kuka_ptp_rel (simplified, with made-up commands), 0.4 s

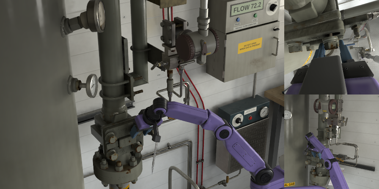R joints -41 14 33 33 -33 95 64, 579 192 1310, 48 -37 -80, -70 -70 -10, 43. Camera 150 1709 2285, 23 -86 -46, -97 -25 -3

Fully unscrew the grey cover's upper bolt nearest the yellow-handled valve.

PTP_REL {A1 -7.39, A2 14.86, A3 -16.59, A4 29.34, A5 11.66, A6 -31.39, A7 10.18}
